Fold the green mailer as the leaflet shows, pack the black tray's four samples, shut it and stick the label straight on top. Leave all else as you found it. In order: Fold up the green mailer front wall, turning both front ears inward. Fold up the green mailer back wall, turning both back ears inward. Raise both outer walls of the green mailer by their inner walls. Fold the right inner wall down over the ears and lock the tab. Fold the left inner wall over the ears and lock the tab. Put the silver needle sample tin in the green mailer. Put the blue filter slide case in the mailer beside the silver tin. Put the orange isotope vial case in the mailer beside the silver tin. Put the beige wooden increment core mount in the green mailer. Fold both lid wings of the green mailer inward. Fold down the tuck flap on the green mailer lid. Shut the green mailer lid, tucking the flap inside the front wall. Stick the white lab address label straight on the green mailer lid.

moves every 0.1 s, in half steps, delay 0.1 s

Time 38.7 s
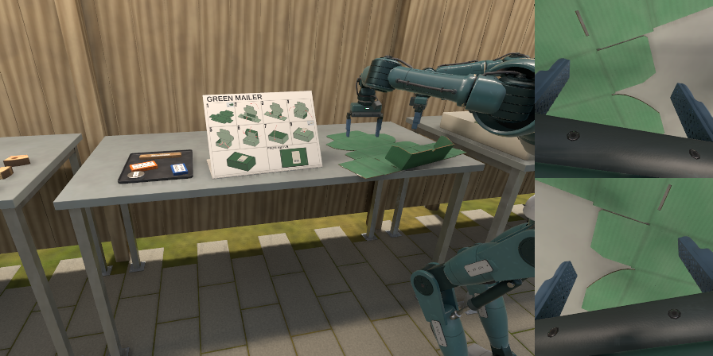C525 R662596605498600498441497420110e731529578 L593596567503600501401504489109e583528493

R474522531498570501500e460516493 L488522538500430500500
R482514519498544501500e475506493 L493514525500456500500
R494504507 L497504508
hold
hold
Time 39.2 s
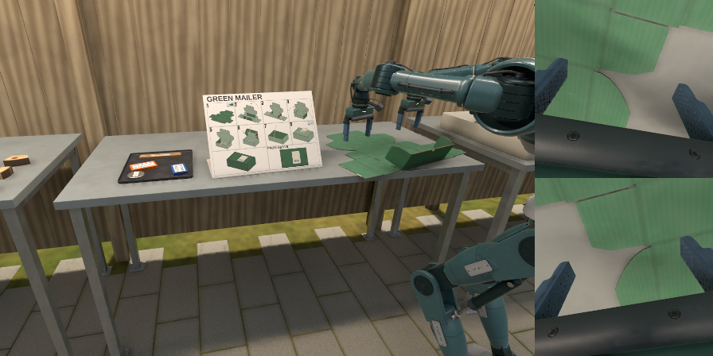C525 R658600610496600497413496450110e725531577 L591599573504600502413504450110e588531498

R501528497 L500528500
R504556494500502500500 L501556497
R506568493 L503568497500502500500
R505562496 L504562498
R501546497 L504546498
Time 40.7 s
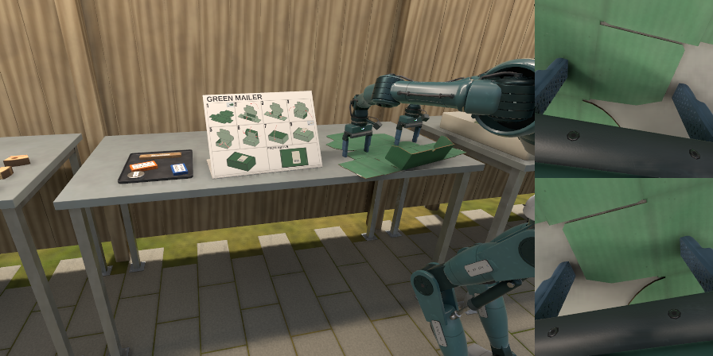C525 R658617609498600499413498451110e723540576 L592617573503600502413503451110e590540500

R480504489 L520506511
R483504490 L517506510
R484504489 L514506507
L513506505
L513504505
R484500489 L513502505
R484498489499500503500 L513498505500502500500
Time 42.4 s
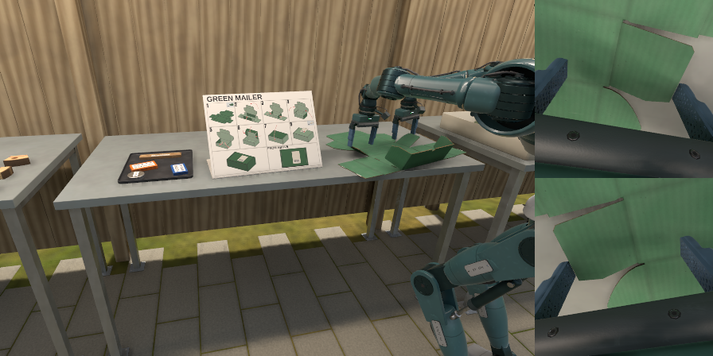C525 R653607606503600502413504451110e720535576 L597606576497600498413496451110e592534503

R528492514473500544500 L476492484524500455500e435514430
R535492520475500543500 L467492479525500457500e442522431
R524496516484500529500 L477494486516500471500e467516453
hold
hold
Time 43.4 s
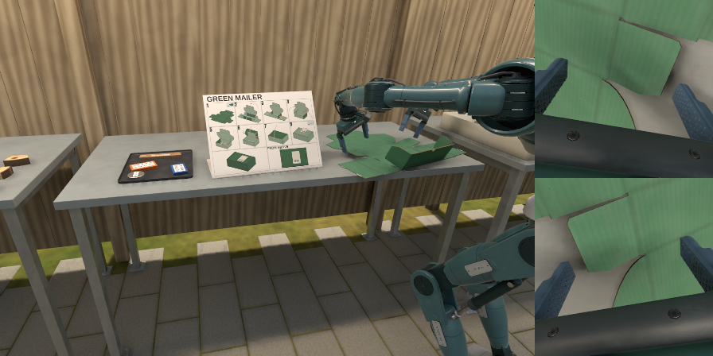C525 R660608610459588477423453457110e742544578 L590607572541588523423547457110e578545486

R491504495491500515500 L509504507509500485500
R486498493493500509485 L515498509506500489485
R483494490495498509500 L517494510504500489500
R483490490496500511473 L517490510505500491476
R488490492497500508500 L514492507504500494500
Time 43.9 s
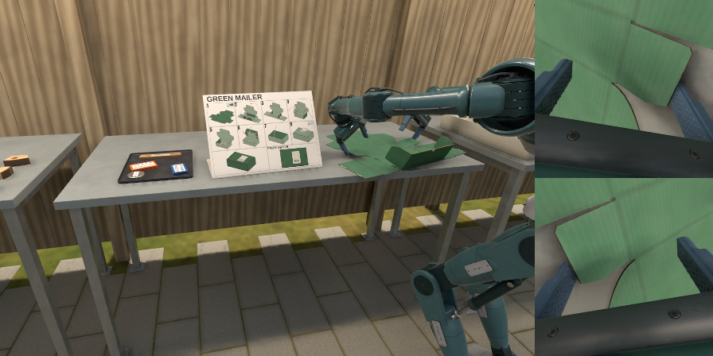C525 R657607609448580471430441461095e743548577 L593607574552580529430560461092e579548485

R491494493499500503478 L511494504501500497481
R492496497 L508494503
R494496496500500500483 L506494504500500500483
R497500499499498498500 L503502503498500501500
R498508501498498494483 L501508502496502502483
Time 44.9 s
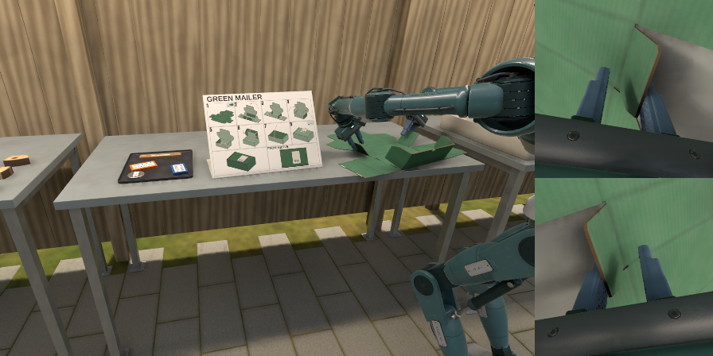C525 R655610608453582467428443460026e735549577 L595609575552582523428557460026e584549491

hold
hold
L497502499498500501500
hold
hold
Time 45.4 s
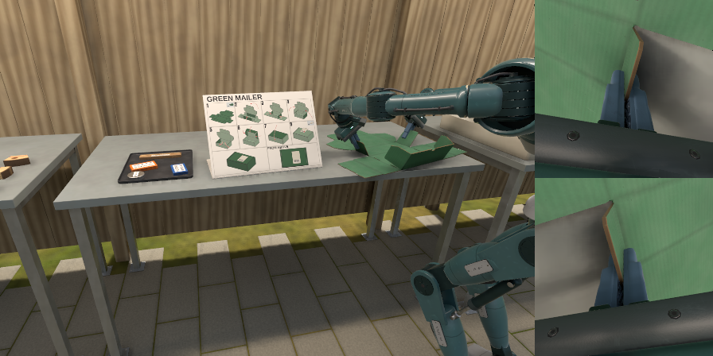C525 R655611608454582467428444460002e735549577 L595610575553582522428557460002e584549492

hold
R504492498518500507504 L499500494514500511504
R506484493535500515500 L502492488529500522500e445480428
R508480488541500519500 L504490483537500525500e445476413
R510480487544500520500 L505490482540500526500
R511480484545498524500e583482490 L506490480543500529500
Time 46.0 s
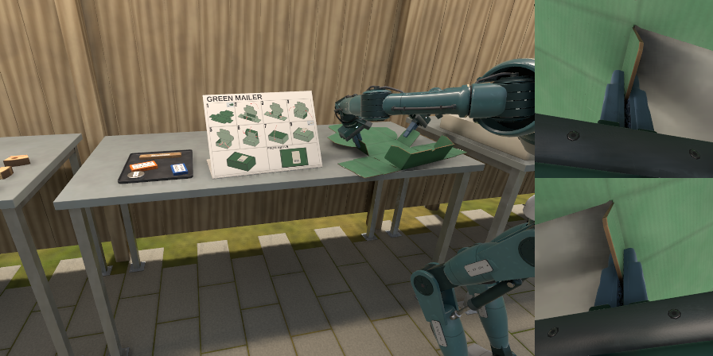C525 R656608606445582487434447447002e753546577 L596607573541582540420554473003e573545476

R512482482546496526500e573484488 L508490477545502528500
R515486480545494524500e563490486 L509494476544504527500
R515486480544492522500e558496483 L509496474542506526500
R518492477540480522500e549502483 L510498472539518525500
R520498476536468517504e541502484 L510504467532532523500
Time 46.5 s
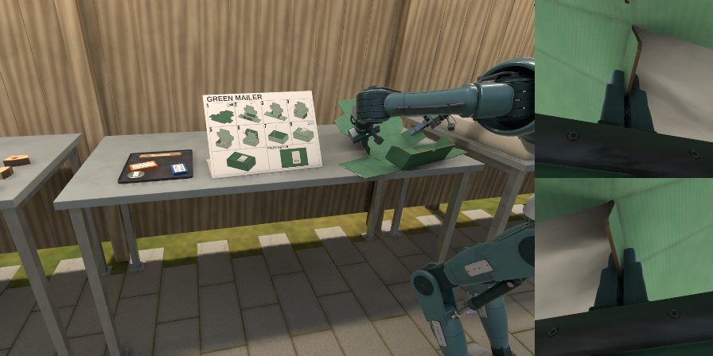C525 R659604601426566515448459425003e771545573 L599603568526566571409541496003e567544458

R521504482531464511504e529512485 L508506473524536520504
R517506488528464503504e525530483 L502508480518536521504e504538468
R515508494527462501504e520548480 L498510481516538521504
R513510499523458497504e507546486 L494512485510542522504
R512510503521452493504 L492514491506548524504
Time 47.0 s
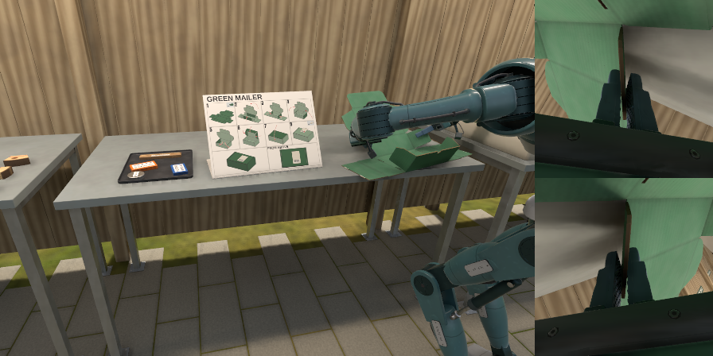C525 R663604596416554503480476405010e776554568 L600603562541554573409524533010e568554450

R513512505522450490504 L490514491504552524504
R514512507524448490504 L487514490502552525504
R516512506526446489504 L486514489503552527504
R516514506528448488504 L484514489505552531504
R514516507536458487500 L483514492508544538500
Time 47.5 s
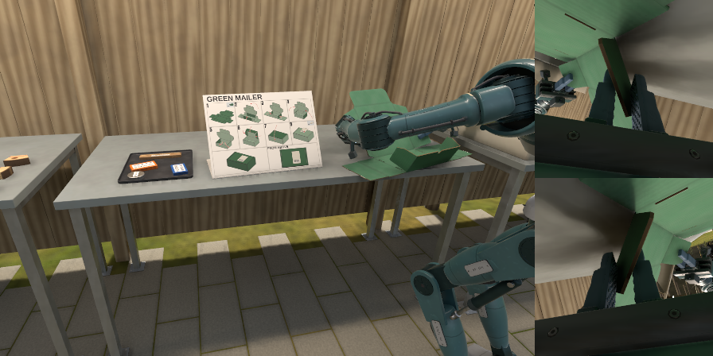C525 R665605597422557476524493403015e769559570 L599605560561558554430508571015e571559458

R510514509543466488504 L485514496515534544504e497480512
R509512505549474492504 L491510495521526543504
R506510499551482497504e520478500 L497508493525520542504
R507508497551488502504e532484493 L500506491527514543504
R508506494550492505504e536488489 L502506490531508541504
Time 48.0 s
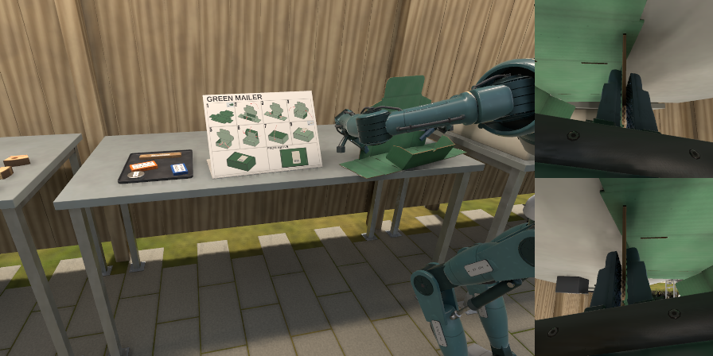C525 R667608597431570484548528417006e772555570 L597608559550571550455472585005e569555456

R507506491548500510504 L504508489535502535504
R507508491548504516504 L506510489538498532504
R507508491547504517500 L505510487535494531500
R506506489541504515500 L506510489532494528500
R503502492528502510500 L504506494521498519500
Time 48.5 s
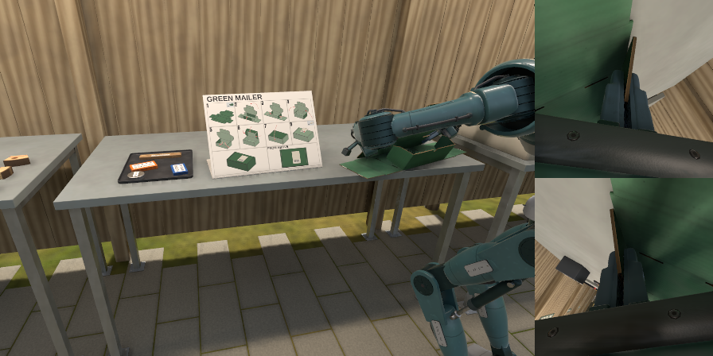C525 R670610595423562514542566438003e782555564 L598610556528562574469433568003e568555443

R499500498513502505500 L501502497508500508500
hold
hold
R491498510483502490500e482492514 L494500507482498488500
R487496515462502484500e464484527 L488498512465498476500
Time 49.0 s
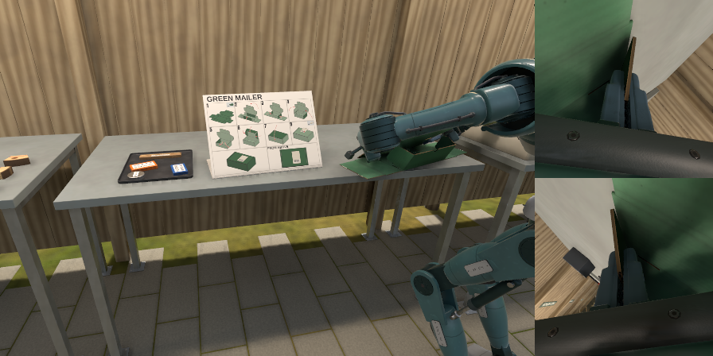C525 R670611594421558520539573444003e783556563 L599610555524558578473427562003e568556442

R484494518453500481500e454488529 L485496515458498468500
R483494516450500480500 L486494513455500467500
R482494514446502480500 L485494511454498463500
R481496512446506482500 L485496511455492463500
R482498510448508481500 L485496511456488464500
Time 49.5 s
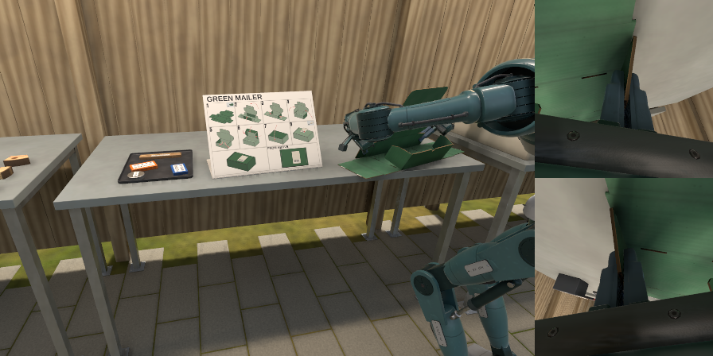C525 R666609598435575488548529417003e766554572 L595608558543575550454470584003e569553459

R483498507451512482500 L488496507459486466500
R485498500462526488500 L495496504469474474500
R489498494482544495500e513488501 L503496501484456487500
R492498486494554496500e538476497 L509498496492444497500
R491498480498556496500e535478496 L514498492496442502500
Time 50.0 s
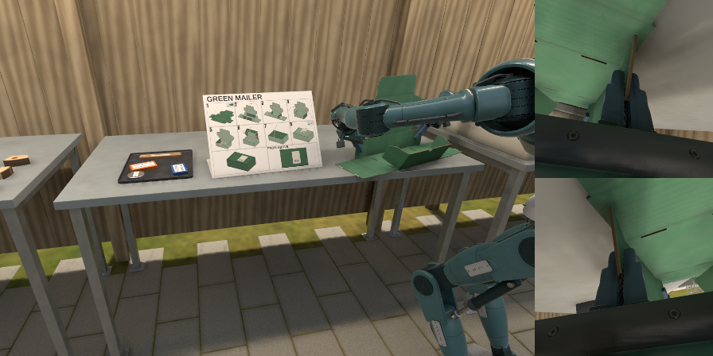C525 R662608598440577480526495403003e762551574 L593607559548577542430505571003e569551461

R490498478500556496500e525476498 L516498491494442502500
R490498478500556496500 L516498491494442502500
R491498480498554496500 L517500493494446502500e497492488
R491500480500554496500 L517500495494446502500e501508497
R489500481500554496500 L519500498497446503500
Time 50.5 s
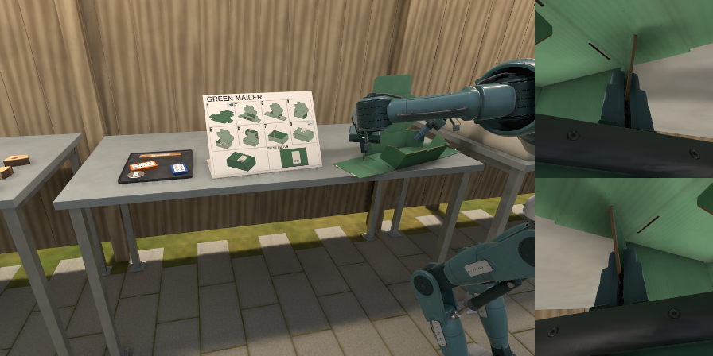C525 R661607593442581512471494404003e765547574 L597607557518581556403506523003e567547455

R488502481501554497500 L522500501497444503500
R486500482501554497500 L523500503497444503500
R488500481503556497500 L522500501498444505500
R489500485501542497500 L519500505498446505500
R495500493500520500500 L516502511497446503500
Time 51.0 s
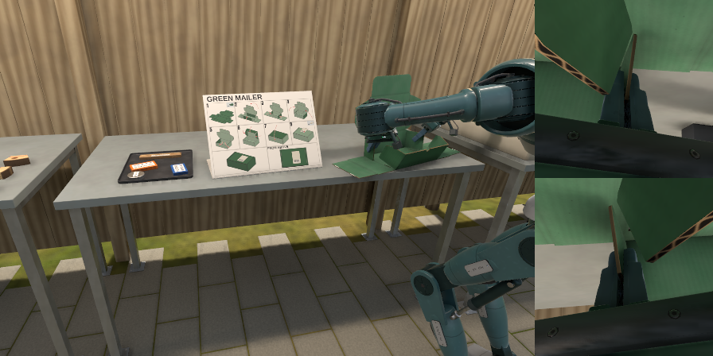C525 R658607589460582541427499432003e754552576 L602607557483582555405501469003e571553466

L513502516497444503500
L512502517498444505500e537516575
L511502515498444505500e542508578
L512502512498444505500e546500576
L511500510498444505500
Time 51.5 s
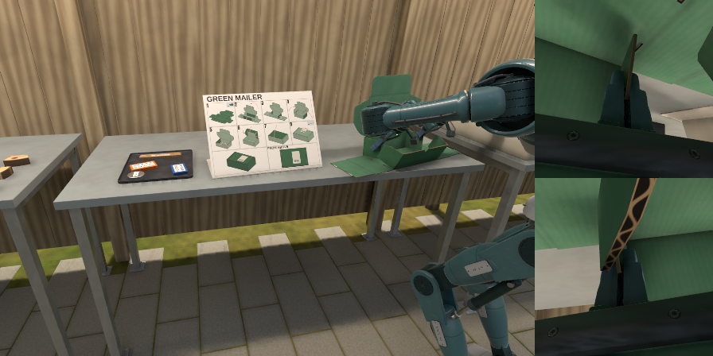C525 R658607588462582543423498436003e753553576 L605607560457582538431498428003e580557483

L514500511498442505500
L510500509498456505500
L505500502499480503500
hold
hold
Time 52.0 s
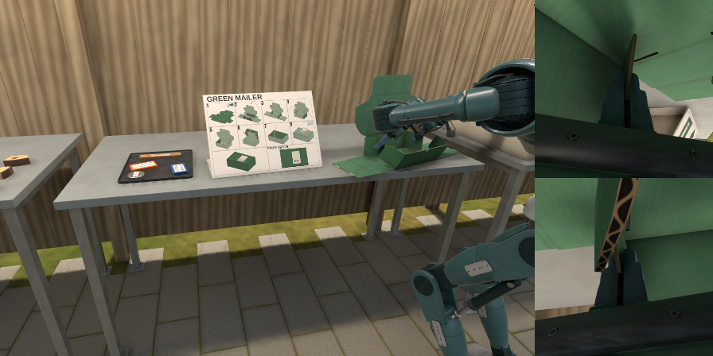C525 R658607588461582543424498435003e753553576 L609607563443581516466495406003e591559496

L498500501
R497502499502512499490 L495500498501514502490
R491502495504534498500 L489500490503538501500
R483502492506550498500e426516500 L486500482504556500500e442482438
R482502493506554498500e416514497 L485500480504560500500
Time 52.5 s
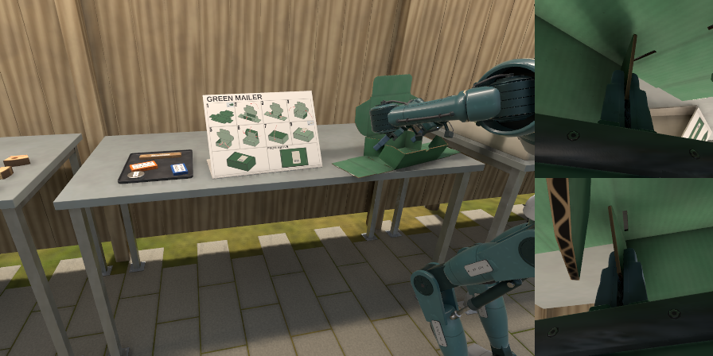C525 R657607588467581548417499444002e749554576 L608607562446581525453496412002e587559492

R482502495505556496500 L487500484504560498500
R483502496500558496500 L485500487500560496500
R481502497498560494500 L484498487498558494500
R481504495498562494500 L485500487498558494500e466472427
R488504498496534495500 L488500492498544494500e478476449
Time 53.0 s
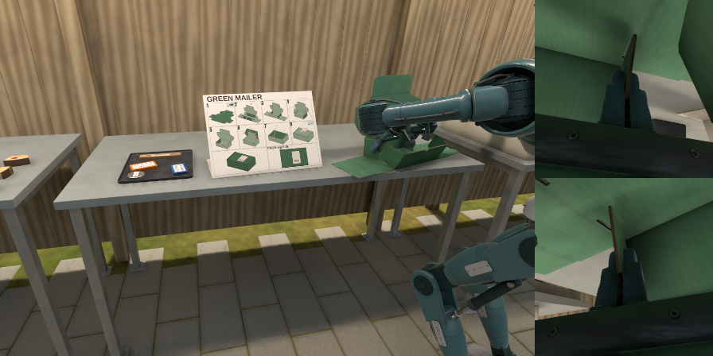C525 R651607587504580559400504501002e720559571 L603607557474581552411500455002e571552468

R502502504491484500500 L495500498495520493500e489482479
R513502510486450504500 L499500503491504495500
R516500513485440505500 L502500504489500496500
R516500513483440505500e592482521 L499500503489500496500
R516500511483440505500e590480516 L497500503491500495500
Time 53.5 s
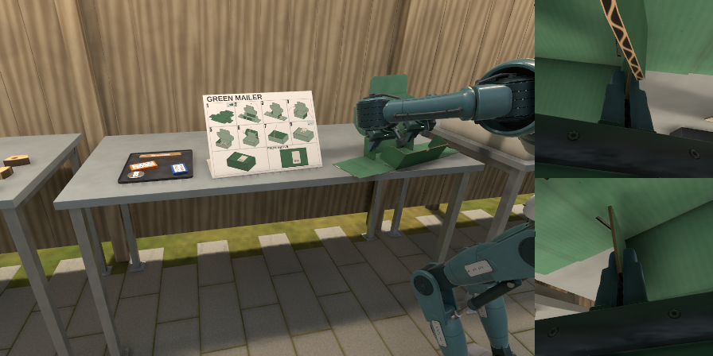C525 R653606588491585552403504476002e735556575 L602606557487585550405503469002e570548467

R517500508485440505500e582484508 L497500503491498495500
R518500505485440505500e578484503 L497500503491498495500
R514500503489454505534 L497500503492500497534
R506500499494478502500
R500498500
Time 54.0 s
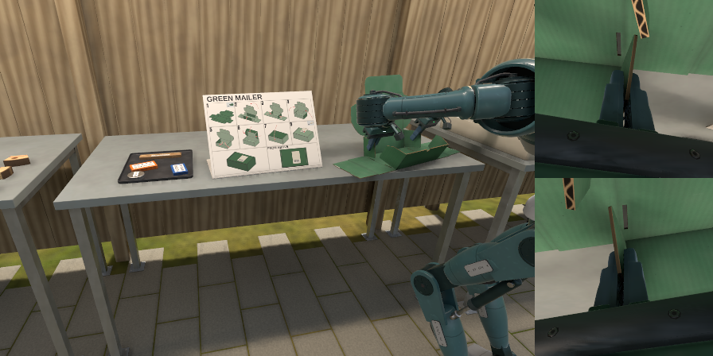C525 R657606590467589531425495434012e751553576 L601606558491590543405505469013e571547469

hold
hold
hold
R507478497497498499510 L499478492497500499510
R520440491492496497500 L499440478493502494500
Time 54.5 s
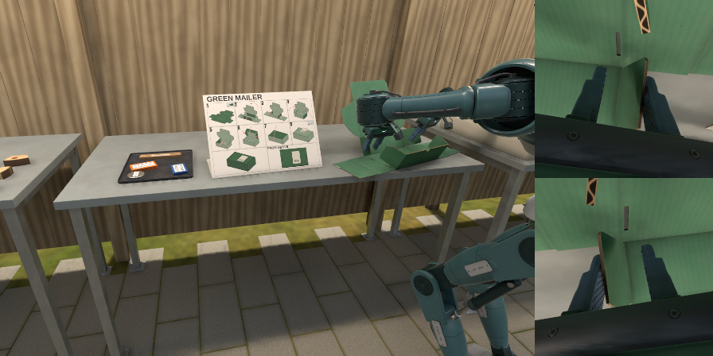C525 R657605590467590530425495434037e751552576 L601605558490590543405505469037e570546468

R533424490486498493518 L495424467488502492519
R541440495484502487500 L481440462481498491500
R546462506481508482520 L471462463474490491520
R552478514480514478500 L462476462471486493500
R555486517479516476521 L459484461471484493521
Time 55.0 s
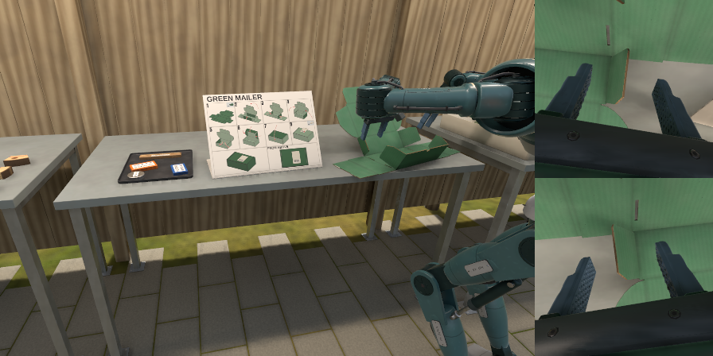C525 R668590589478596517423494436073e755544577 L596590548496596527407506464073e568539465

R555486517479518476500 L458486459471482493500
R555494516480516480519e509480500 L460496458471484493519
R553510512482514484500e513490499 L463510459475488493500
R550536511487510490512 L466536462484492494512
R550566509491504500500 L469564463495496493500e493518464
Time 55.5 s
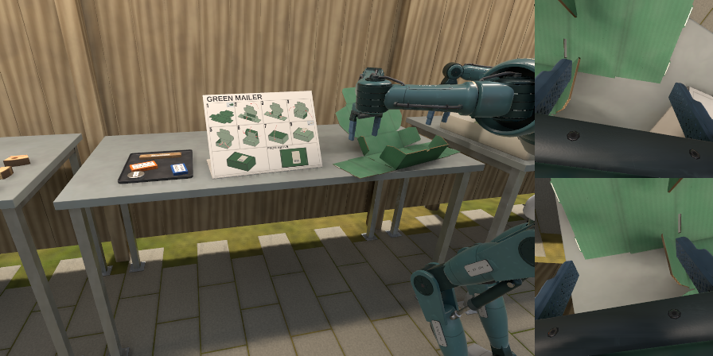C525 R683590593497600501414498449107e759542576 L585590537501600502413502451107e568538462

R537562506 L478560470502498495500e494514466
R518532501 L491532484
hold
R498500501
hold
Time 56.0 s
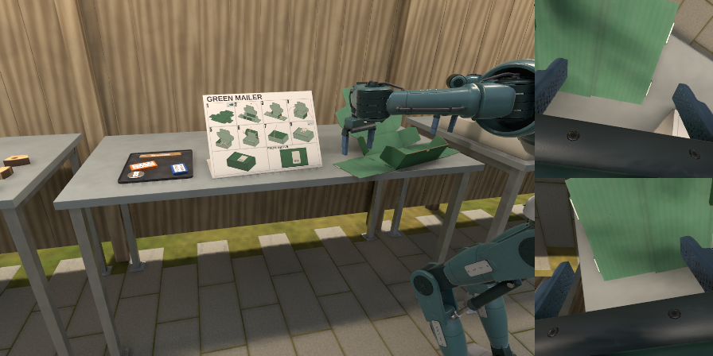C525 R689600594496600498414496450110e764545575 L582599533504600502414504450110e567540457

R500514500 L500516500
R503542501 L499542503
R503562501 L497560503500502500500
R503566501 L495566504
R503554501500502500500 L497556503
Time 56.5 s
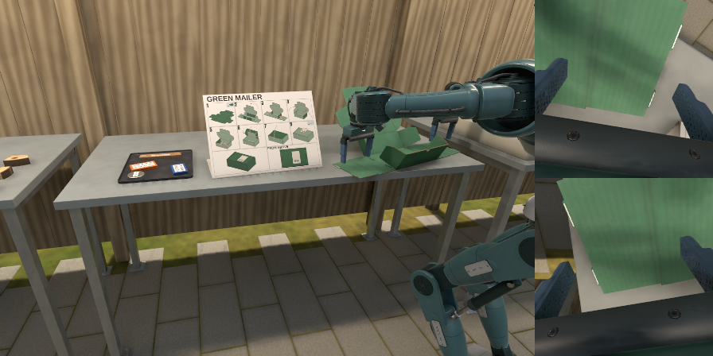C525 R690611595496600498413496450110e764550574 L581611533504600502413504451110e567545459

R501538502 L498538501
R500524500 L500524500
R500518500 L500518500
R500514500 L500512500
hold
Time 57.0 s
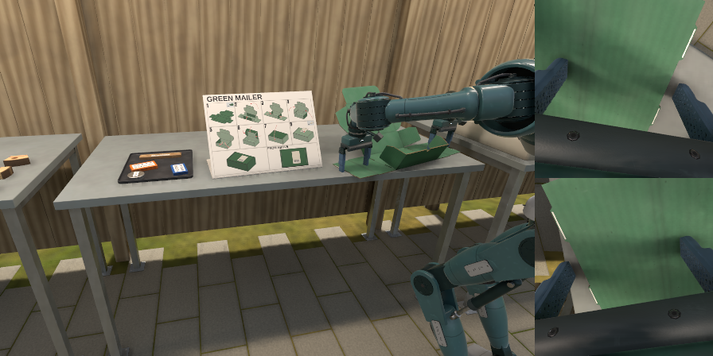C525 R690617595497600499413497451110e763553574 L581617533503600502413503451110e568547460

hold
R494508496 L505508502
R489506494 L511506506
R483504490 L517504510
R480504489 L522504510
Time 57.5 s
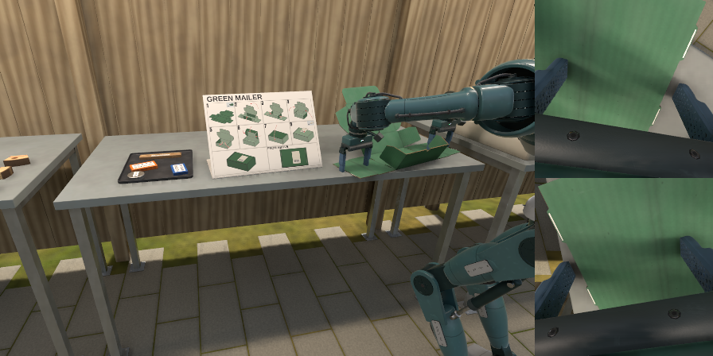C525 R689617594498600499413498451110e762553574 L582617534502600502413503450110e568547461

R482504488 L519504509
R484504489 L515504509
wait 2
R487502490 L513502505
R487498490 L514498507
R487496490501498497500 L514496507497502503500
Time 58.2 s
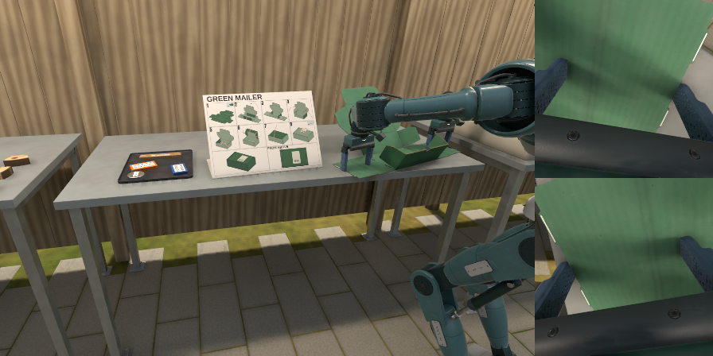C525 R687617594498600499413498451110e761553574 L583617535502600502413503450110e568548461

R487494490505498491500e479488507 L514494507493502509500
R485490491505498491500 L514492507493502509500
R484486489505500491500 L515488509495502509500
R479476487504500494500 L519476509496502506500
R476466484501498497500 L523466514497502503500
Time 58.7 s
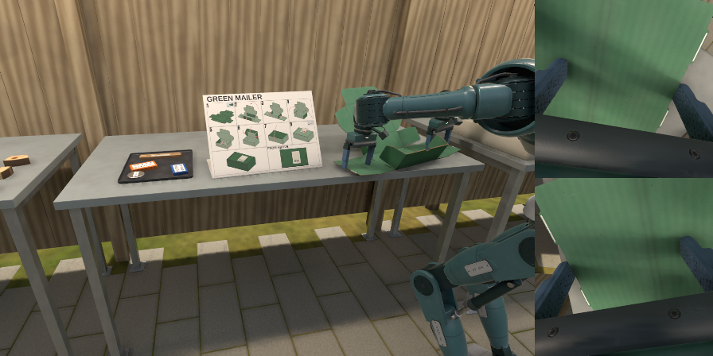C525 R687615593509599505413510452110e755550576 L583614535491599495414490450110e570545467

R471466482501498497500 L529464518498502505500
R465470480502498495500 L534470518498502505500e508484529
R462476477502498495500 L537476521497502503500e511484535
R465480480499498503500 L534482518
R491488493485498526500 L511486504513502475500
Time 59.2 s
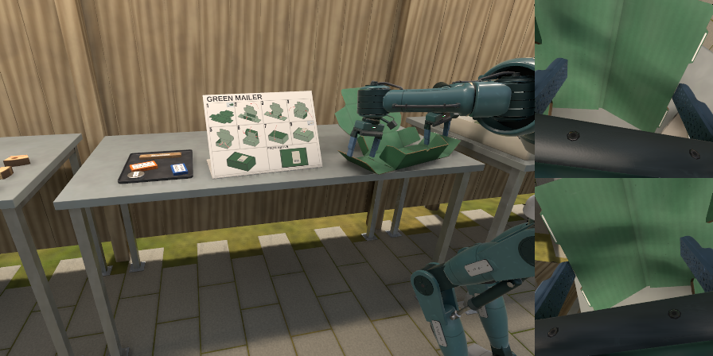C525 R683606591518598510415520452110e748547577 L588605537483598490415480451110e571541473

R518490512471498549500 L484490487528502449500
R541498524464500562500 L461500475536500437500
R549504529465500561500 L453506472535500439500
R533504521480500539500 L466504482523500464500
hold
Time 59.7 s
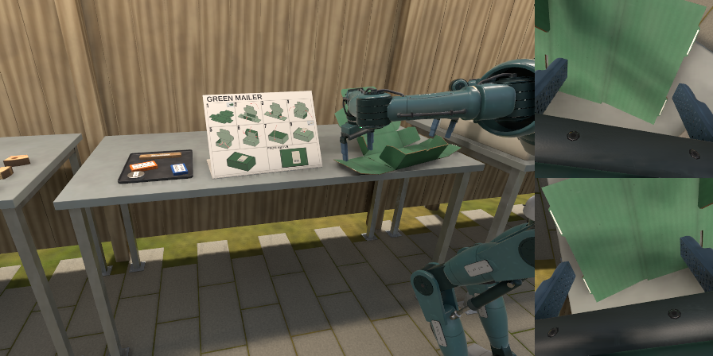C525 R690604595474596485417470453110e773550570 L581604533526595514417530453110e566545450

hold
R500502500
R503504501499500503500 L500502500501500497500
R505512502491500515500 L492512497509500485500
R507520506485502526500 L487522495517500473500
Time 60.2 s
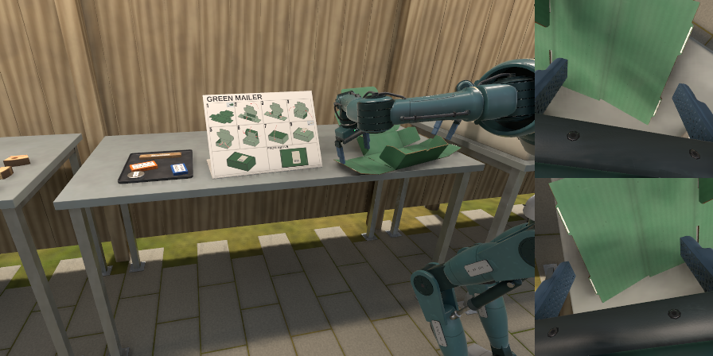C525 R690605595469594483419465453110e775551569 L580604533531594517418535454110e566546448

R506520504486502528500 L492520497516500471500
R500514500488500523500 L501514502512500477500
R491506495491500515500 L509506505509500485500
R483498492493500509485 L515498509507500491485
R483492490495500509500 L517492510505498491500
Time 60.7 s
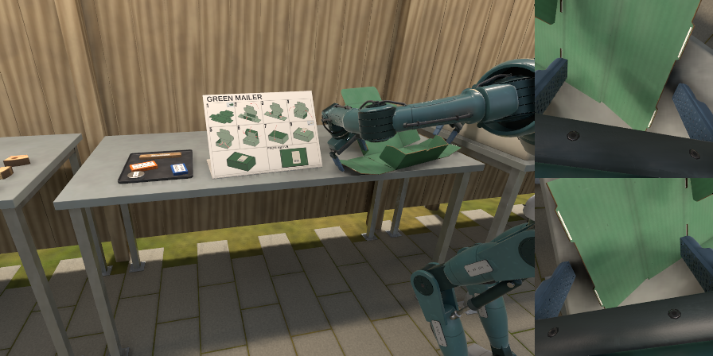C525 R690608595452583473427445459110e778555567 L580608533548583527427556460110e567550445

R484490489494500511477 L517488510504500489475
R488490492e501496502 L514488507503500492500e500494504
R489490494499500503482 L511492506501500497480
R491490495 L506492504
R494492496500500500483 L508492503500500500483
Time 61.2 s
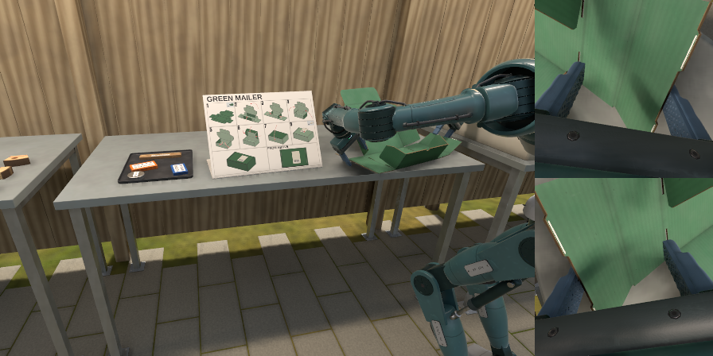C525 R686605593446579470431438461070e778554567 L583605535553579530431561461069e567549446

R497490497501500497500 L505490502499500503500
R497488499502500495482 L501488502498500505483
R500488500503500492500 L498488501497500508500
R503490501505500491482 L499490498495500509482
R503488501505500491500 L498488496495500509500
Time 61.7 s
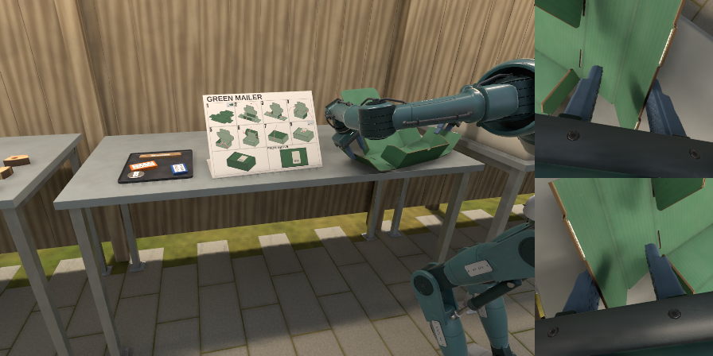C525 R686603592450582472429442460039e777553568 L584602536550582529429557460039e567548446

R503488501505500491466 L497488499494500507465
R501492502 L498494501
hold
L500500500
hold
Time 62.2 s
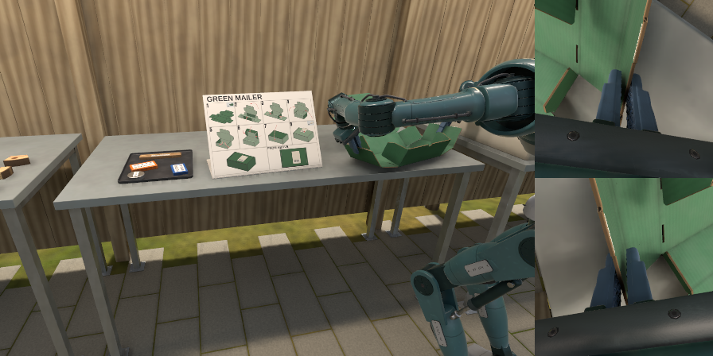C525 R686601593454585474426447459003e777551568 L584600535546585526427553458003e566546447

L500500500501502502500
hold
hold
R490482491505496491500 L511482506495504509500
R476464484510496483500 L523464512490504517500
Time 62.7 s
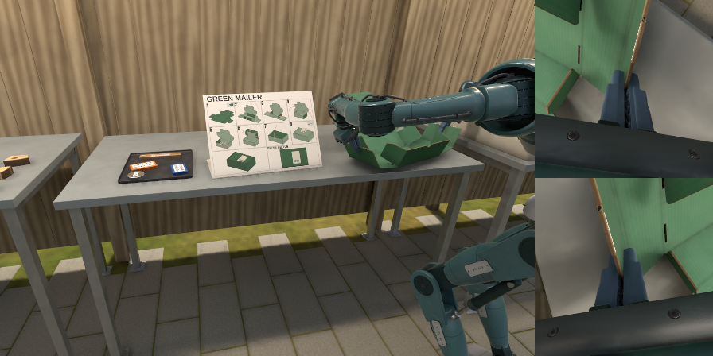C525 R686600593454585475425448459002e776551569 L584600535545585526426552457002e566546447

R467456479509496481500 L533458516490504517500
R464460478506496484500 L537460519491504515500
R461464475505496487500 L541462524492504512500
R458470474504496485500 L543468525492504512500
R456476473505498482500 L548478525492504512500
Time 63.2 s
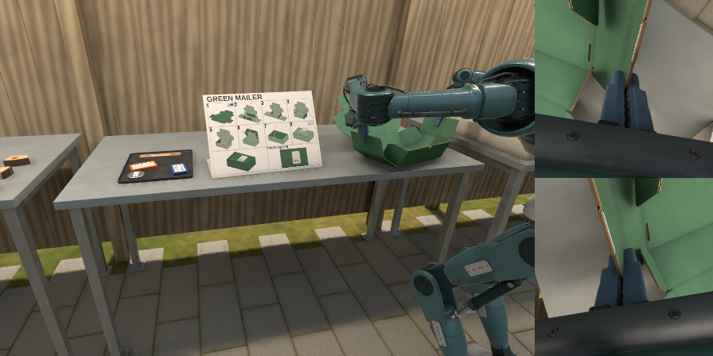C525 R679590589468593484418464455002e768547573 L590589539530594518419535453002e566541455

R452482471506498480500 L551484528491504515500
R455488472506498480500e428478516 L551490528489504516500e515480565
R458492473506498480500e427476512 L552492530487504516500e519480570
R461494475504498483500 L551500528487502516500e524482570
R464496478503500488500 L551506528488502518500
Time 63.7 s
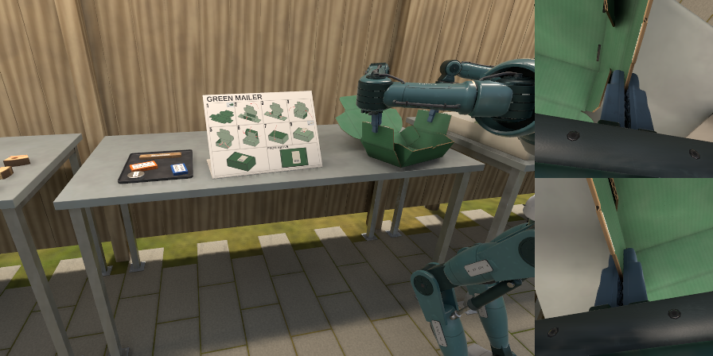C525 R667584582487599495414486451002e747540578 L603583547511599507414513451002e572534474

R467500479502500488500 L551516528489502516500
R469502483500500489500 L552526530489502514500
R469504483500500489500 L553534532489502514500
R469504485499500492500 L550536531488500512500
R475504487497502497500 L533532521493500503500
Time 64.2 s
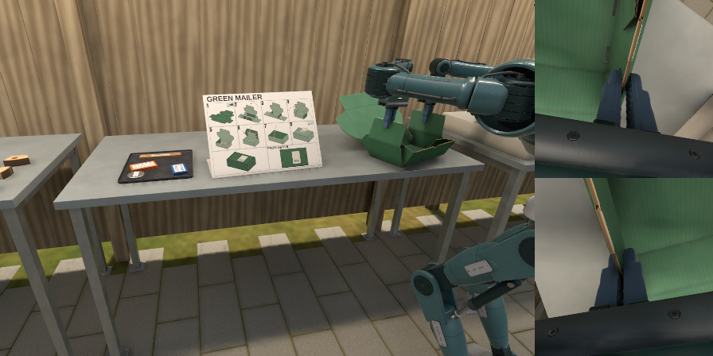C525 R661584578500600503413501450002e734537578 L616582553489599496414488451010e583530494

R483506492493502503500 L508528508499500494500
R498504501488502507500 L482522493508500483500
R510502509486502513500 L467518484513500475500
R516502513488502512500 L458514479514500472500
R521500513490502511500 L457510477512500473500
